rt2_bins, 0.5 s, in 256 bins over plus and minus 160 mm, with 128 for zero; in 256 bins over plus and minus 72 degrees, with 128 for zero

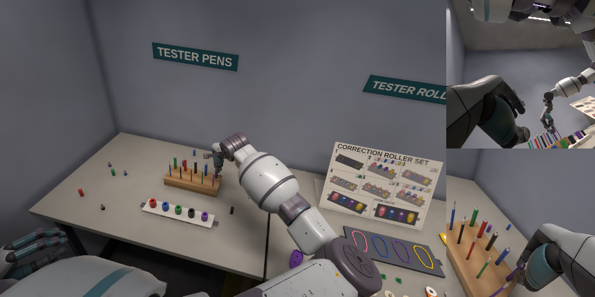R 782 -166 951, 7 4 -100, 90 43 8, 0, tips 21 45 153, 24 72 155, 9 54 88. L 293 177 966, 78 -57 -26, -21 15 -96, 30, tips 22 -33 154, 30 -83 155, 6 -84 154. Base. Camera 74 -304 1598, 79 13 -60, 23 -97 8

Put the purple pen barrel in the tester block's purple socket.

0 121 127 206 128 128 128 255 128 128 128 128 128 128 128 128 123 128 128 128 128 128 128 191 128 128 128 128 128 128 128 128 128 128 128 128
